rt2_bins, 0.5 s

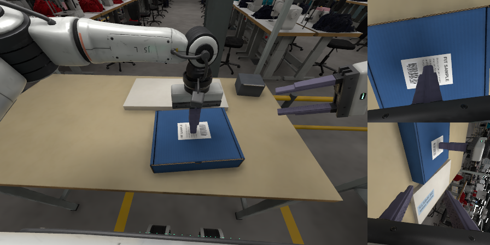R 480 -286 995, 29 82 -50, 17 47 87, 70. L 431 -14 904, 0 0 -100, -12 99 0, 0. Base. Head 3 49. Camera 147 4 1258, 66 3 -75, 5 -100 0

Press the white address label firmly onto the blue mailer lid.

0 128 128 128 128 128 128 115 147 123 122 128 128 128 254 128 128 128 128 128
